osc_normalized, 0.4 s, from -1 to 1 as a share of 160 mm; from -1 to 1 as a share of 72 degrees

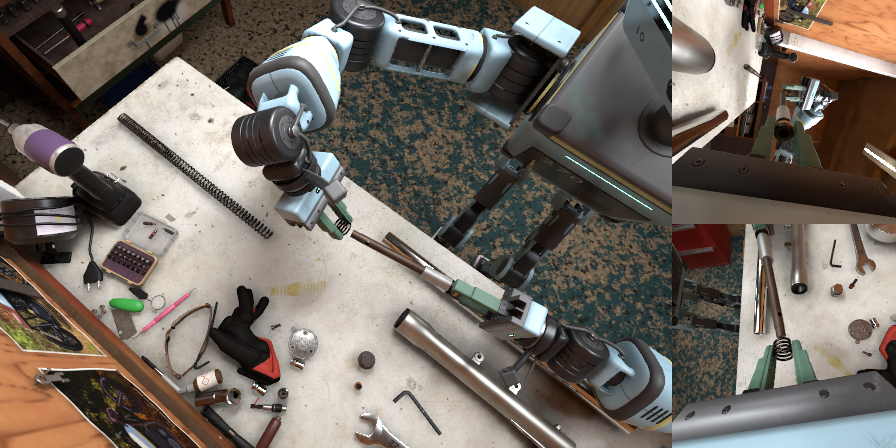R 540 -325 169, -9 56 -83, 99 17 0, 23. L 503 -109 152, 17 -98 5, -1 5 100, 25. Camera 742 -214 779, -31 -18 -94, -61 79 5

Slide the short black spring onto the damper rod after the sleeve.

[-0.005, 0.034, -0.036, 0.005, -0.004, 0.000, 1.00, 0.000, 0.000, 0.000, 0.000, 0.000, 0.000, 1.00]
